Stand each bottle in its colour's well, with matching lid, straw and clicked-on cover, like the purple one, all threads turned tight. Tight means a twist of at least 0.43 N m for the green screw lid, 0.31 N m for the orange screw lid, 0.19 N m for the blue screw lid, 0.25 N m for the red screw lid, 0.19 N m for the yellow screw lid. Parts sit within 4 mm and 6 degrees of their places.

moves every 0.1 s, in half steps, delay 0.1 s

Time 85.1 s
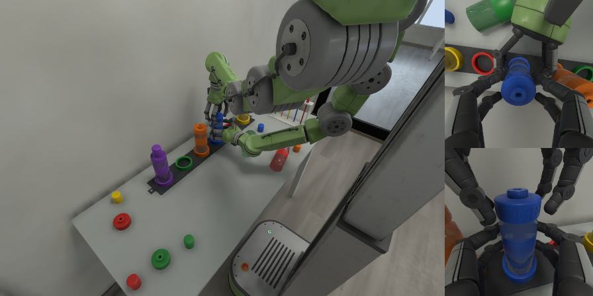C543 R498665462439521577578500562048t518468646i518532646m482533646r482466646e599609403 L498650462500600500444500417054t519534647i518465647m482465646r482535646e520580388

L501500498500508500500t500496499i500505499m500504499r500496499
L502500497500544500500t500489497i500516496m500516496r500485496
L502500497500584500500t500479492i500531488m500531489r500470489
L500500496500606500500t500472488i500539482m500539483r500461483
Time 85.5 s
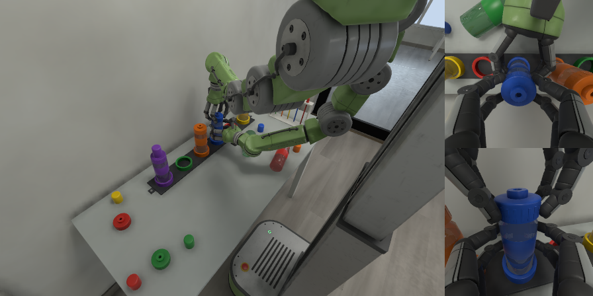C543 R498665462439521577578500562048t518468646i518532646m482533646r482466646e599609403 L498650462500600500428500431041t519528646i518471646m482471646r482529646e519580388

L501498498500612500500i500538483
L501498498500612500500t499474490i500537484r500463484
L502498497500610500500t499475490
L502498497500612500500
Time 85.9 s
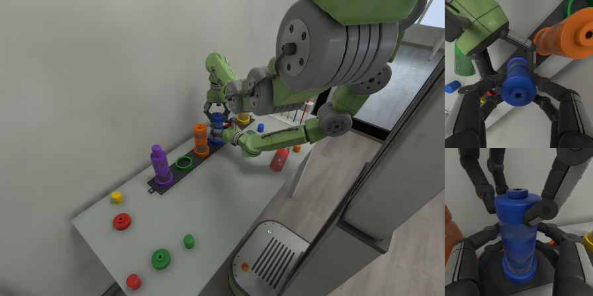C543 R498664462439521577578500562048t518468646i518532646m482533646r482466646e599609403 L497650462500600500400500504039t520526646i518472646m482472646r482528645e519580388

L502498497500612500500
L502498497500610500500
L502498497500610500500
L501498498500612500500
